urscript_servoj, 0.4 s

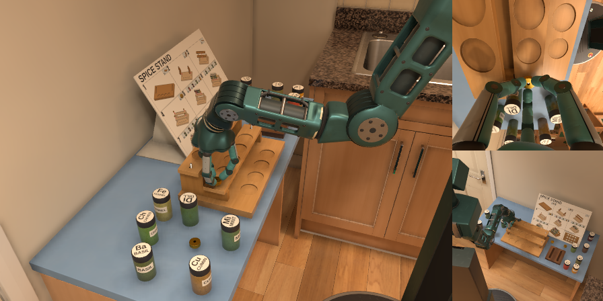R joints 8 14 88 -27 -72 -137, 500 -109 93, 0 0 -100, -65 76 0, 14, tips 0 -12 152, 14 8 153, -15 9 153. Torso joints 829. Base. Camera 446 626 680, 3 -82 -57, -100 -2 -3
servoj([0.1452, 0.2451, 1.5390, -0.4648, -1.2555, -2.3984])
rq_move(231)
set_thumb([0.000, -0.012, 0.152])
set_index([0.014, 0.008, 0.153])
set_middle([-0.015, 0.009, 0.153])
set_torso([0.829])
set_base([0.000, 0.000, 0.0000])

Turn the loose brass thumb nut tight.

servoj([0.0894, 0.4287, 1.2408, -0.7047, -1.7185, -1.5583])
set_thumb([0.000, -0.014, 0.153])
set_index([0.013, 0.008, 0.153])
set_middle([-0.014, 0.009, 0.153])
set_base([0.000, 0.000, -0.0004])
